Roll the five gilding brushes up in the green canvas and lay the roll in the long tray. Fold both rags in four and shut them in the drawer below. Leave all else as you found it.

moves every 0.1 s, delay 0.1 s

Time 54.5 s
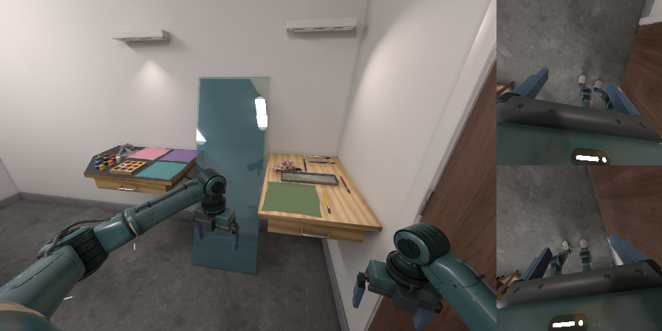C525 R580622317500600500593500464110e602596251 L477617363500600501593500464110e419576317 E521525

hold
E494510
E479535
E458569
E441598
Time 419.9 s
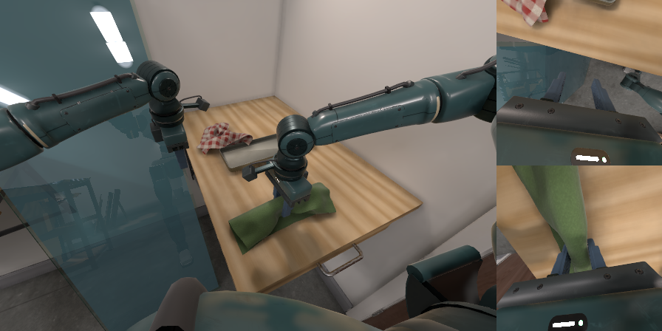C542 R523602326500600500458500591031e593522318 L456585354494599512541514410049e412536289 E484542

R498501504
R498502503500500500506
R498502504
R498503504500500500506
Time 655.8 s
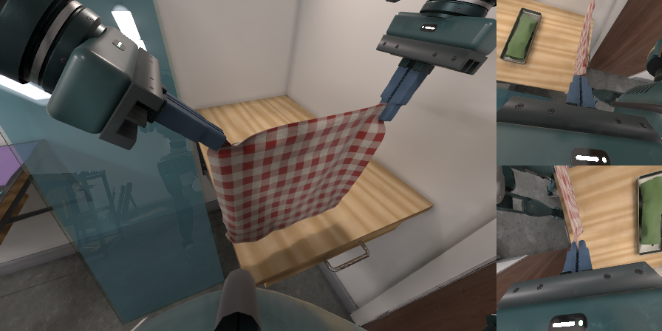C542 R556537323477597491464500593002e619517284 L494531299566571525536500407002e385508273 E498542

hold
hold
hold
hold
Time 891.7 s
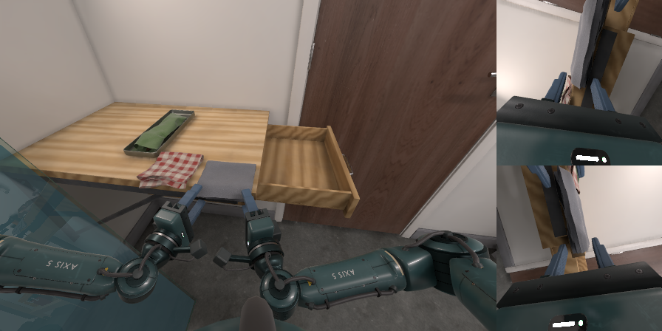C538 R500590337473500596500400500047e589582292 L471590341531500595500600500047e386559283 E502538

R499499506 L503500506
R499500503
L500499502
R500499500 L500499501
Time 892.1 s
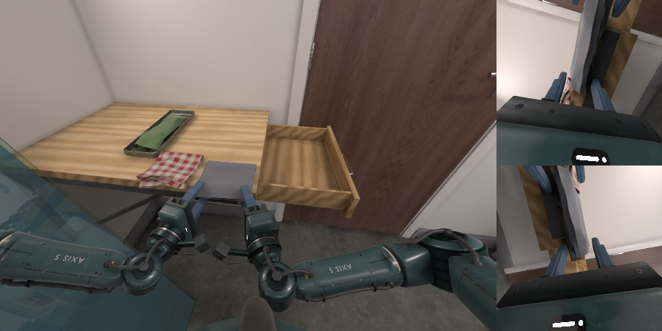C538 R500590338473500596500400500047e589581292 L472590343531500595500600500047e387559284 E502538

R500498500 L500498500
R500497500 L500497499
R500497499 L499496499
R500497498 L500497499
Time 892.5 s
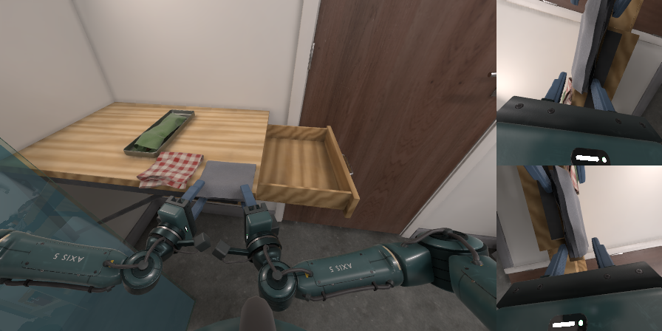C538 R500589338473500596500400500047e589581292 L472589343531500595500600500047e387558284 E502538

R500497498 L500498498
R500497498 L500498497
R499497498500500500497e499497503 L499498497499500500497
R499498497 L499498497
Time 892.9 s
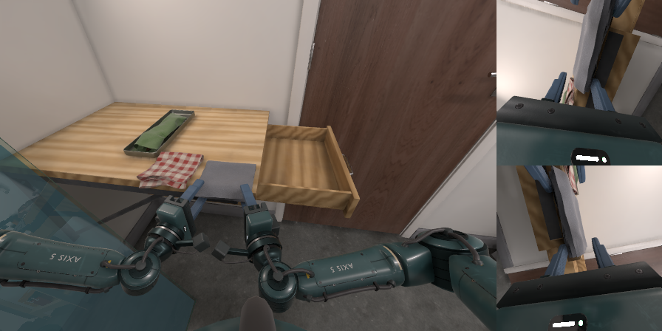C538 R500588337473500596500400500044e588580293 L472588342531500595500600500044e386558283 E502538

R499498497 L500497498
R500498497 L500497498
R500497498500500500497 L500497498500500500497
R500497499 L499497499
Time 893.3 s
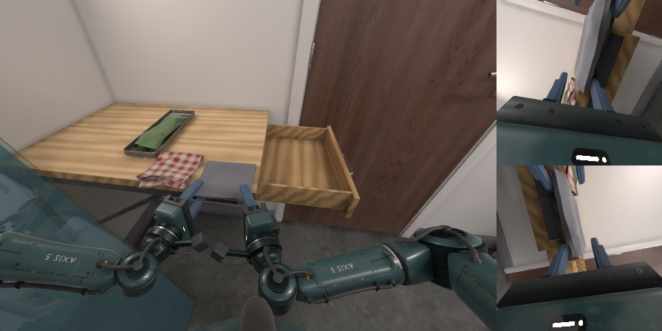C538 R499587336473500596500400500041e588580293 L472586341531501595500600499041e386557283 E502538

R500496500 L500497500
R500496500 L500497500
R500496500500500500496 L500496500501500500495
R500497501 L500496501
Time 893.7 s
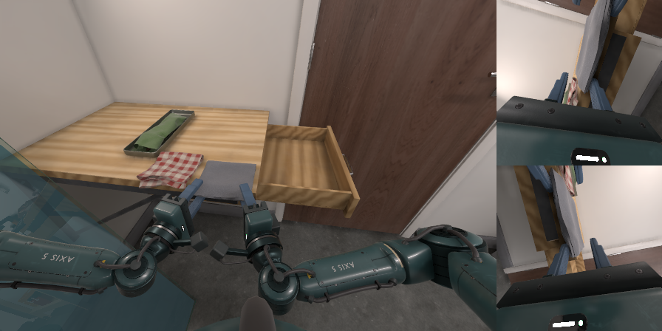C538 R499585336473500596500400500037e588580293 L472585341531500595500600500036e385557282 E502538

R500497503500500500497 L501496502
R501497503 L501497503
R501497503 L501497503500501500496
R500497502 L500497503
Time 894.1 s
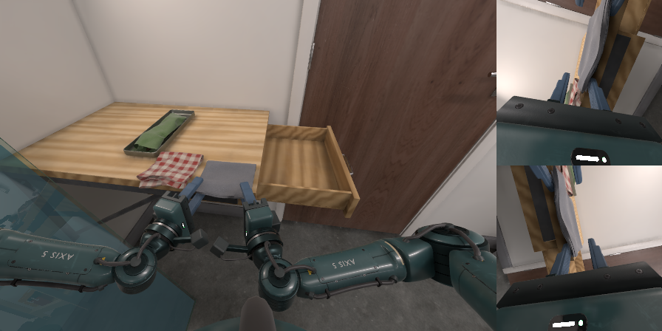C538 R500584337473500596500400500034e589579294 L472584342532500595500600500032e385556283 E502538

R500496503500500500496 L500496503
R500496503 L500496502
R501497502 L500497502
R501498501 L500498501
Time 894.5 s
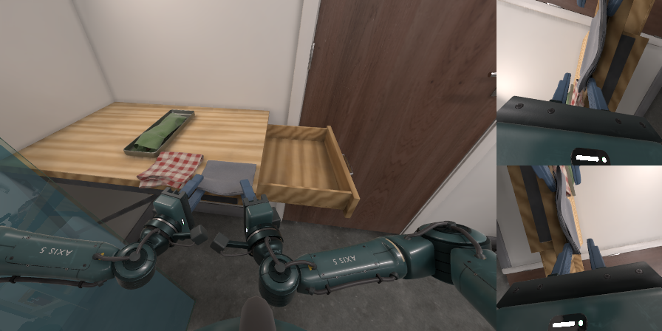C538 R500582338473500596500400500030e589578294 L472582343532500595500600500032e385555283 E502538

L500499501500499500497
hold
hold
hold
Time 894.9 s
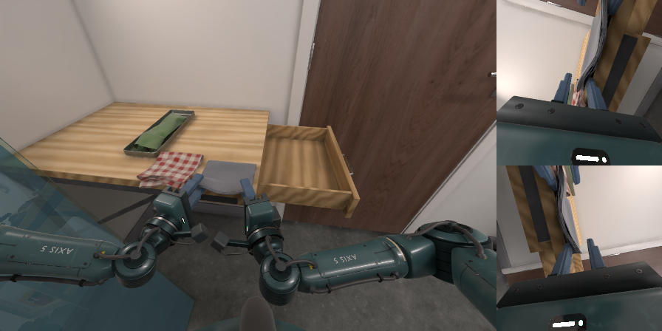C538 R500582338473500596500400500030e589578294 L472582343531500595500600500029e385555283 E502538

hold
R500501500500500500496 L500501499500501500497
R500502500500500500493 L500502498500501500493
R500502500500500500494 L499503497500500500495
R500503500500500500493 L499503498500499500494
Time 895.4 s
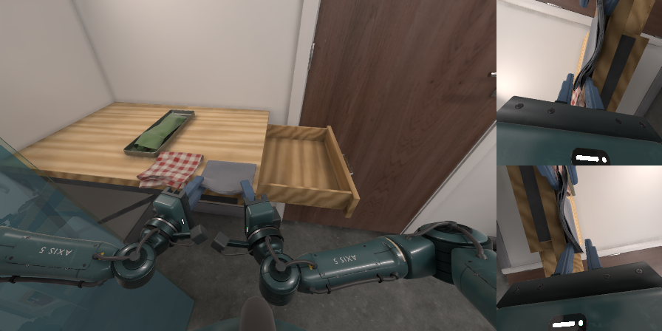C538 R500583338473500596500400500021e589578294 L472583342532500595500600500021e385556282 E502538

R500503500 L499503499
R500503500500500500494 L500503499500500500494
R500503500 L500503499
R500503500500500500497 L500503500500500500497
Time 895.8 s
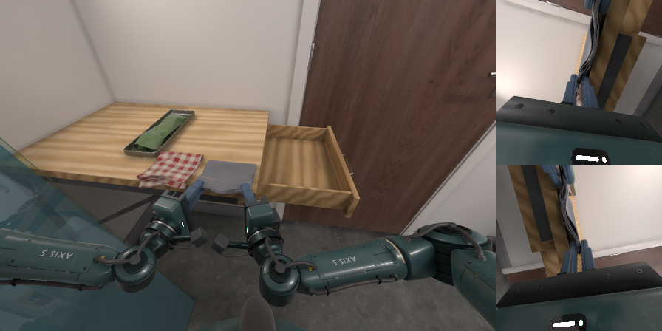C538 R500584338473500596500400500010e589579294 L472584342531500595500600500010e385556282 E502538

R500503500 L500503501
R500503500500500500503 L500503500500500500503e501497503
Le500497502
hold
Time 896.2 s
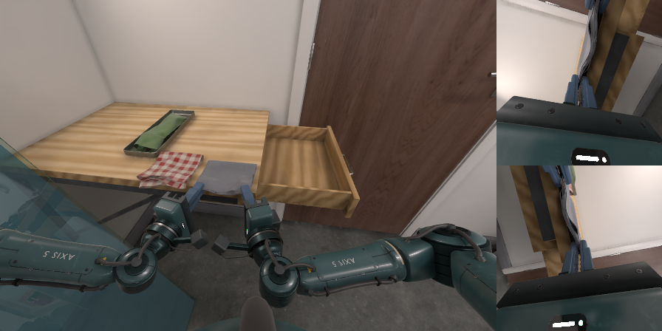C538 R500585338473500596500400500006e589579293 L472585342532500595500600500006e385556283 E502538

hold
R500500500500500500497 L500500501500500500497
hold
hold
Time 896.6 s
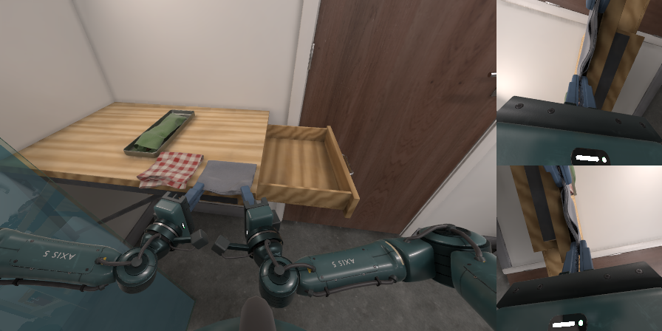C538 R500585338473500596500400500004e589579293 L472585342531500595500600500004e385556283 E502538

hold
hold
R500500500500500500504 L500500499500500500504
hold
L500500500
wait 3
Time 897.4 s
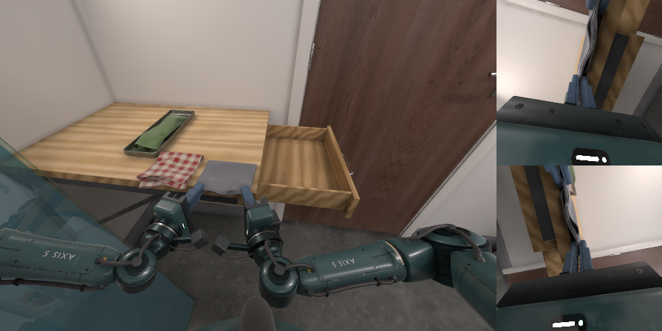C538 R500585338473500596500400500004e589579293 L472585342531500595500600500004e385556283 E502538

R500498501497500500500 L500497501497500501500
R500495502493500500500 L500494503494500501500
R501490504490500501500e501489506 L500491504490500501500
R502488505488500502500e502486507 L500488505488500502500
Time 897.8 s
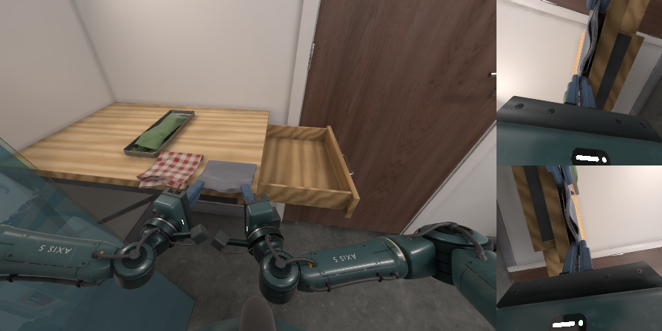C538 R500583339473508596501400508004e589577295 L472583343531508595499600492004e384553283 E502538

R502487505487500502500 L500486505486500502500
R501487505486500502500 L501487505486500502500
R501486506486500502500 L501486506486500502500
R501486506486500502500 L501487506486500503500
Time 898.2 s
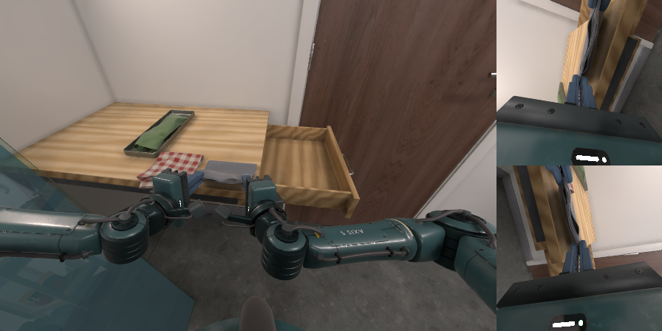C538 R501577341473525593504404527004e590572297 L472577345531527591496596473004e383544283 E502538

R501487506486500502500 L501487506486500502500
R500487506486500502500 L500487506486500502500
R500487506486500502500 L500487506486500502500
R501486506486500502500 L501486506486500502500e506472503
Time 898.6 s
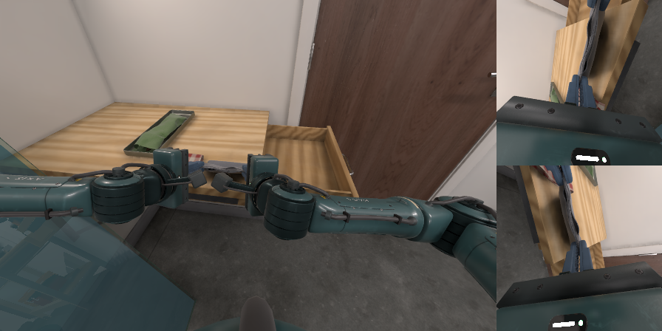C538 R501572344472543586507411546004e589566300 L472571348530545584493589455004e384534284 E502538

R502487507486500502500 L502488507486500503500e508473505
R502487508486500501500 L502488508485499503500
R502487509486501501500 L503488508486499503500
R502487509486501501500 L502487508486499503500
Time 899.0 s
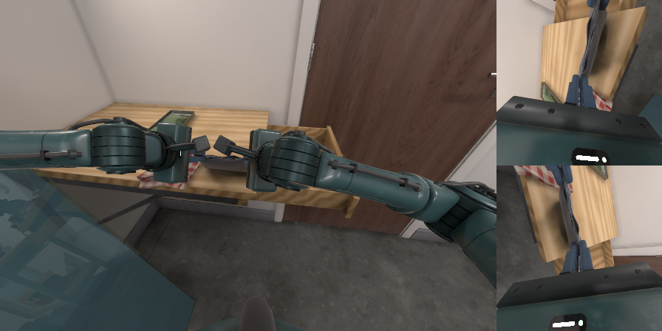C538 R502566347471558576509423563004e588560303 L473566351527562573490578438004e388524286 E502538

R503487509487501501500 L502487508486499503500
R503487508487501502500 L503487508486499502500
R503487508486501502500 L503487509486499502500
R503487509486501501500 L503487509486499503500
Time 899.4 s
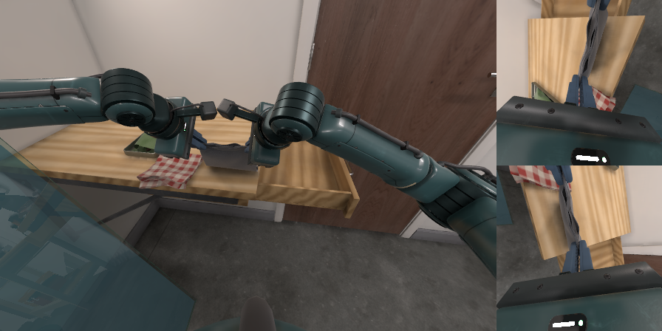C538 R503560351471571563511437577004e585555305 L474560355524577560489563423004e393517290 E502538

R505487510486500501500 L505486508487498503500
R507487510487499501500 L507487508487498503500
R509487511487498501500 L509488509487497503500
R510488511487498501500 L510488509487497502500
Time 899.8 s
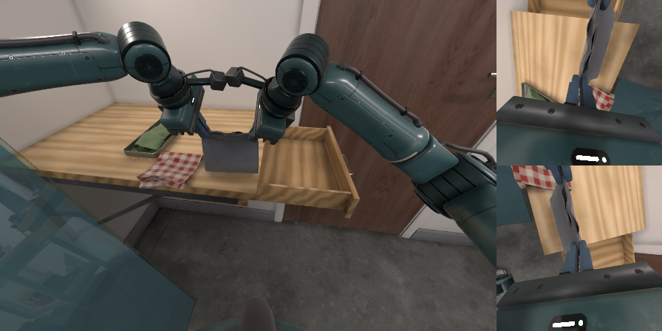C538 R505556355469581550511451586004e583551307 L476555358520586546488549414004e400514294 E502538

R511488511487498501500 L511488509487497502500e529489513
R511488511487498501500 L511488508487497502500
R515492509489497500500 L514492506490497502500
R518497507492497500500 L518497503492497502500
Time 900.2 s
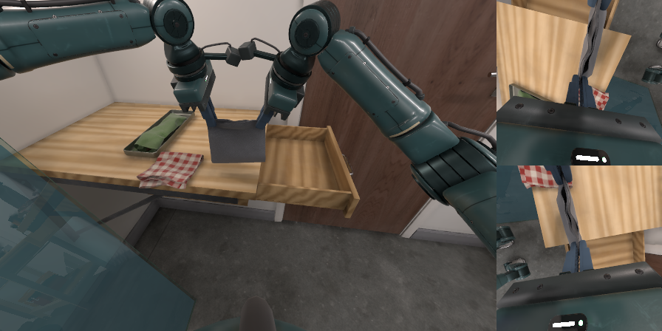C538 R510550359467589533509469595004e580545308 L481550361515594530491532406004e412509299 E502538

R521499506494497499500 L521500502494496502500
R521500505494497499500 L521500501495496501500
R518500504495497499500 L517500501496496501500
R513500503497498500500 L512500501496497501500
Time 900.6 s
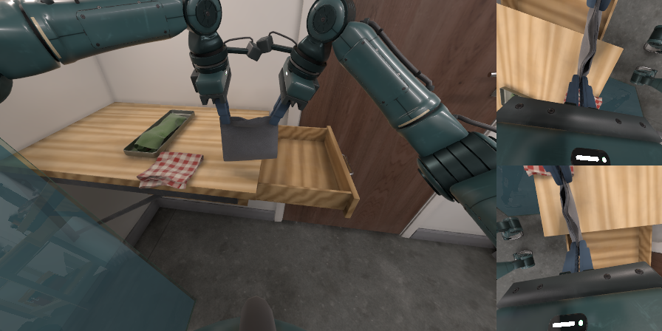C538 R519550362466592522503478598004e582543308 L490550362512597522496522403004e425508305 E502538

R506500501498499500500 L507500500
R502500500 L502500500
hold
hold
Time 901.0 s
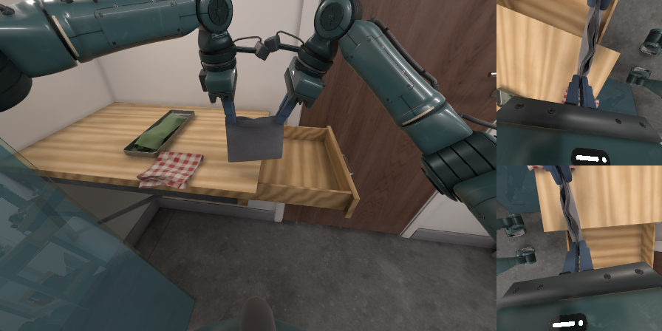C538 R521550362466592520502480598004e582543307 L492550362511597520497520402004e428508305 E502538

hold
hold
hold
hold
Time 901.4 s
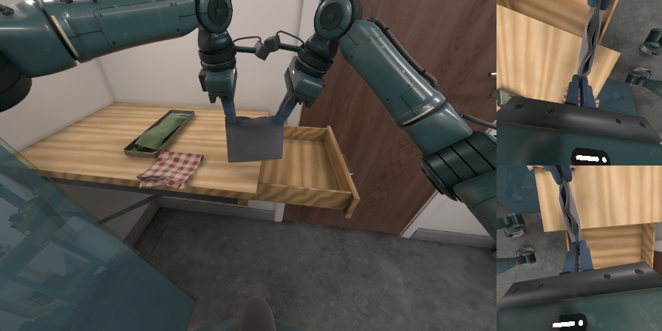C538 R521550362466592520502480598004e582542307 L492550362511597520497520402004e428508305 E502538

hold
hold
B506497499
B517493496
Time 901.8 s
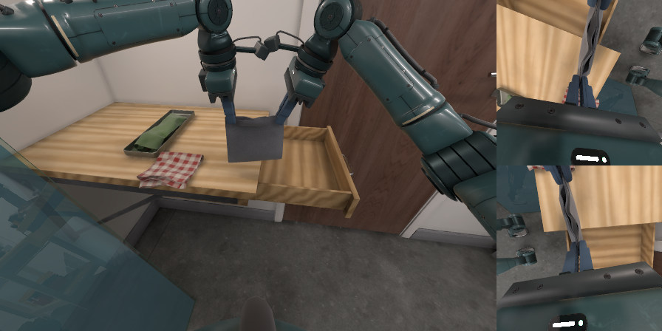C538 R521550362466592520502479598004e582543308 L492550362511597520497521402004e428508306 E502538

B529487492
B540481489
B548477486
B555474484
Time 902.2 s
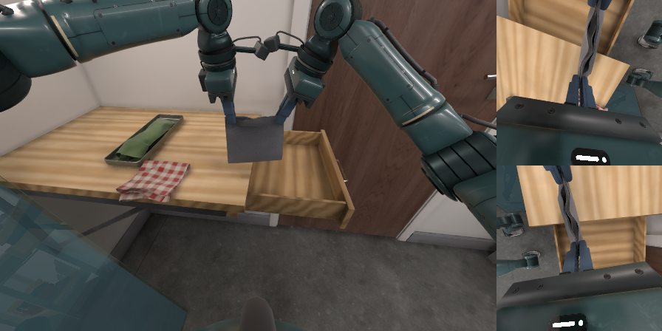C538 R521550362466592520502480598004e582542308 L492550362511597520497521402004e428508306 E502538

B558472483
B559471483
B558472484
B554475485
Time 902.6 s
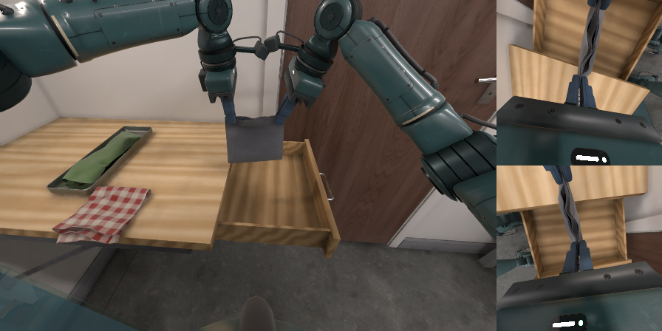C538 R521550362466592520502480598004e582542307 L492550362511597520497520402004e428508305 E502538

B547478487
B538482489
B528487492
B517492495
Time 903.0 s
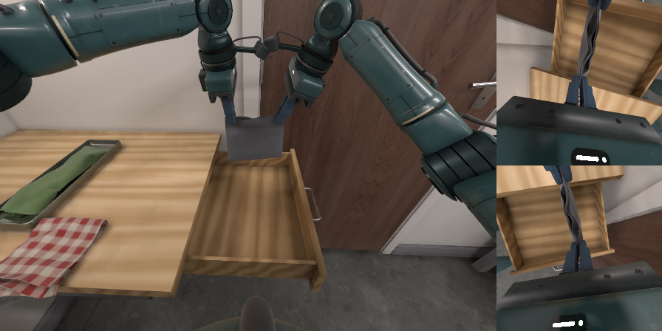C538 R520550362466592520502480598004e581542306 L492550362511597520497520402004e427508303 E502538

hold
hold
hold
hold
